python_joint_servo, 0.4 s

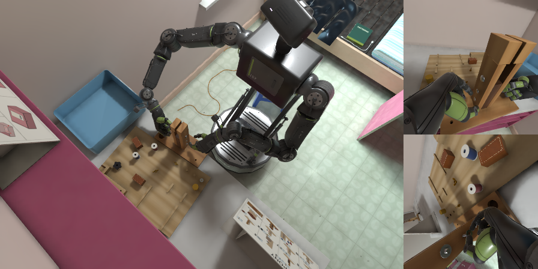R joints 52 58 -71 80 136 -54 55, 488 -199 97, -16 99 0, 49 8 -87, 5, tips 18 32 107, 18 59 108, 6 44 65, -10 42 58, -22 41 53. L joints 27 12 -50 113 9 -68 83, 453 -91 106, 9 -70 -71, -99 -13 0, 15, tips 15 -25 124, 15 -68 125, 7 -43 74, -10 -40 66, -21 -39 59. Torso joints 405. Base. Camera 738 213 1261, -27 -24 -93, -68 74 1
right.servo_j([0.903, 1.018, -1.239, 1.390, 2.378, -0.948, 0.959])
right.gripper.move(0.005)
right.move_thumb(0.018, 0.032, 0.107)
right.move_index(0.018, 0.059, 0.108)
right.move_middle(0.006, 0.044, 0.065)
right.move_ring(-0.010, 0.042, 0.058)
right.move_little(-0.022, 0.041, 0.053)
left.servo_j([0.465, 0.208, -0.865, 1.978, 0.166, -1.184, 1.446])
left.gripper.move(0.015)
left.move_thumb(0.015, -0.025, 0.124)
left.move_index(0.015, -0.068, 0.125)
left.move_middle(0.007, -0.043, 0.074)
left.move_ring(-0.010, -0.040, 0.066)
left.move_little(-0.021, -0.039, 0.059)
torso.move(0.405)
base.move(0.000, 0.000, 0.000)

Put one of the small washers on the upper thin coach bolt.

right.servo_j([0.916, 1.023, -1.271, 1.400, 2.421, -0.926, 0.943])
right.gripper.move(0.000)
right.move_thumb(0.017, 0.034, 0.105)
right.move_index(0.019, 0.054, 0.106)
right.move_middle(0.006, 0.044, 0.067)
right.move_ring(-0.010, 0.041, 0.060)
right.move_little(-0.021, 0.040, 0.054)
left.servo_j([0.469, 0.199, -0.867, 1.973, 0.162, -1.189, 1.447])
left.gripper.move(0.014)
left.move_index(0.015, -0.067, 0.125)
left.move_little(-0.022, -0.039, 0.058)
torso.move(0.404)
